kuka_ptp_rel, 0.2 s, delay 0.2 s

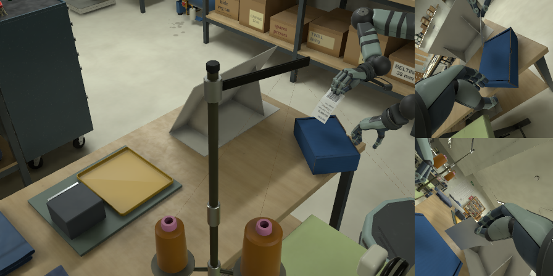R joints 92 48 59 135 -49 59 -121, 517 -73 1019, 71 26 -65, 62 21 76, 0, tips 12 34 104, 17 44 105, 3 42 105, -10 42 102. L joints 142 33 27 113 13 -12 -59, 501 139 967, 0 0 -100, -67 74 0, 35, tips 13 -15 105, 18 -63 105, 3 -63 105, -10 -64 102. Torso joints 696. Base. Camera 1143 1102 1808, -12 -78 -61, -99 16 -1

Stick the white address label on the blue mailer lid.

R: PTP_REL {A1 -14.15, A2 -5.15, A3 14.65, A4 -1.95, A5 -9.21, A6 -1.05, A7 -21.06}
L: PTP_REL {A1 -4.80, A2 -3.58, A3 1.49, A4 -8.04, A5 -2.46, A6 -4.91, A7 -2.89}
L: GRIP(35.4)
